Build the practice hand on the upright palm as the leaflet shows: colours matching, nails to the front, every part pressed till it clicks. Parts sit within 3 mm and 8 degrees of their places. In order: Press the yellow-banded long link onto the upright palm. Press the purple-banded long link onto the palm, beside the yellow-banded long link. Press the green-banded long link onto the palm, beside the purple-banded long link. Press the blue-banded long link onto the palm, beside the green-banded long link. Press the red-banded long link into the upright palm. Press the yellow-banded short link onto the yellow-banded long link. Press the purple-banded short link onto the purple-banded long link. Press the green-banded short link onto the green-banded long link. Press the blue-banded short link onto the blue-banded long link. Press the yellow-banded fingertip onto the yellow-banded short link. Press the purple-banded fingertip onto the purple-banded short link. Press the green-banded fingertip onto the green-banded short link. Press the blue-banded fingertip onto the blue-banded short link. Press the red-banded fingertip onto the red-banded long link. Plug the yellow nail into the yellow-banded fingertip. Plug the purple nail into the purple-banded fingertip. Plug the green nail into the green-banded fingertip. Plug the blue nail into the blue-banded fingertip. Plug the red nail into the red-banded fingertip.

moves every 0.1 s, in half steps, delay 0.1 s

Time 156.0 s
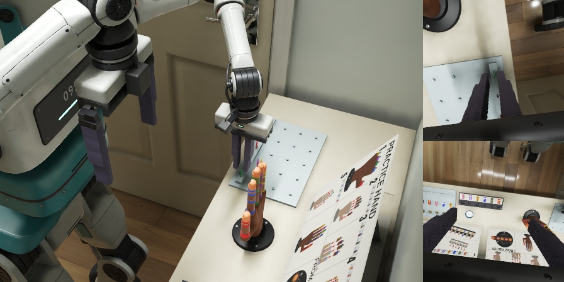C545 R467657405500600500541500591128e412620365 L519761491500600500409500542016e503671561

L500514500500498500500
L500526500
L499524502500498500500
L500512500
hold
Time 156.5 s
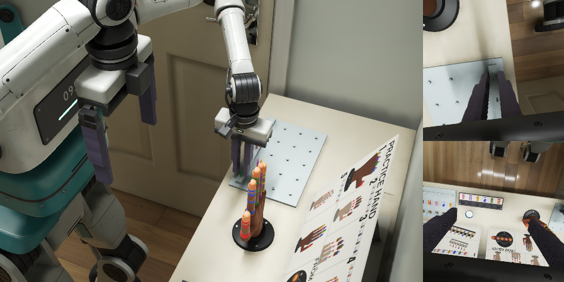C545 R468657405500600500541500591128e412620365 L519765491500600500409500541016e504672560

hold
L500500500500500500484
hold
hold
hold
hold
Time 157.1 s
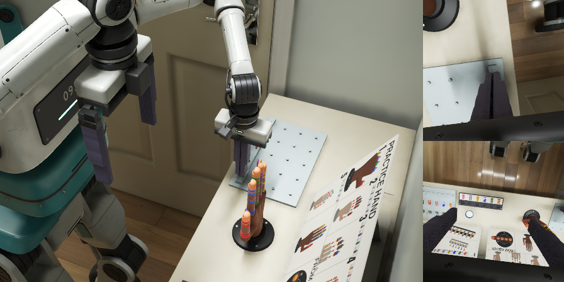C545 R467657405500600500541500591128e412620365 L519765491500600500409500541001e504672560

hold
L500482500
L500462500
L501440494
L501424485
L502414471e506462480
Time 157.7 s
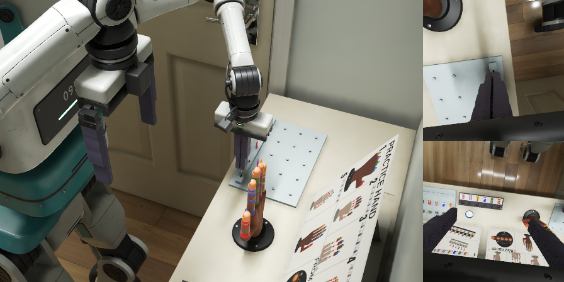C545 R467657405500600500541500591128e412620365 L519757490500600500409500541001e503670561

L501412460e511456467
L502410454
L503412452500498500500
L502412454
L504412454
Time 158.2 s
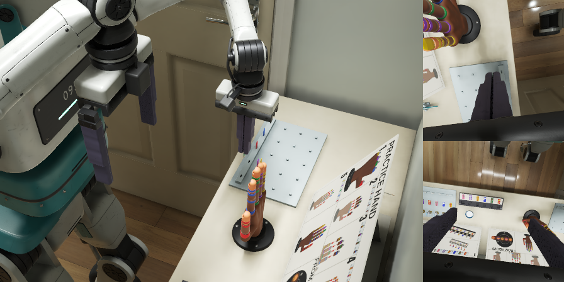C545 R467657405500600500541500591128e412620365 L520733480500600500409500541001e505659553

L505412453
L503414452
L503422443e501456439
L505434432500498500500
L504460420
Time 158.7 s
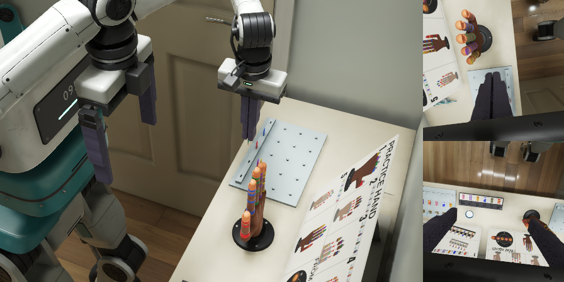C545 R467657405500600500541500591128e412620365 L521710466500600500408500540001e507649540

L504486416
L505502432
L504506454
L502504479
hold
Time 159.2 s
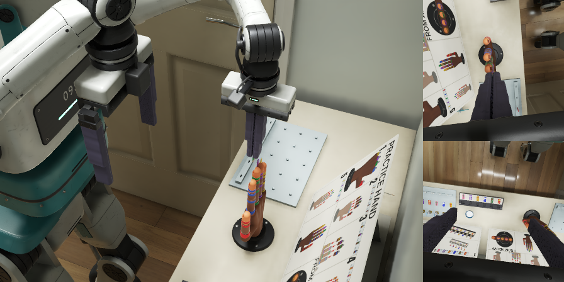C545 R468657405500600500541500591128e412620365 L522705447500600500408500539001e507646520

hold
hold
L500516500
L500532500
L503528499
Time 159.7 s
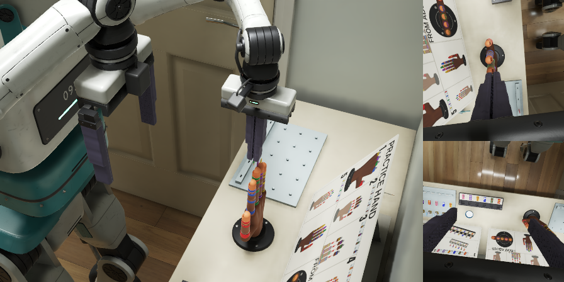C545 R467657405500600500541500591128e412620365 L522707447500600500408500539001e508647520

L503514499
L501510498
L501510498
L502510501
L500510500
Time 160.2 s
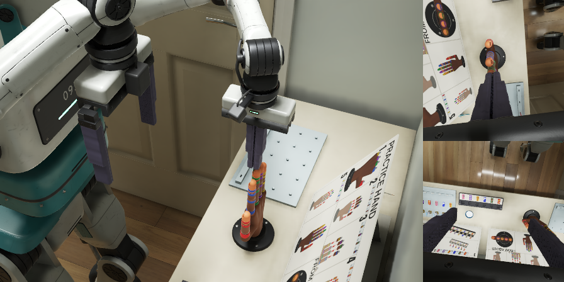C545 R467657405500600500541500591128e412620365 L522711446500600500408500539001e508649520

L500510500
L500508500
hold
L502508501
hold
hold
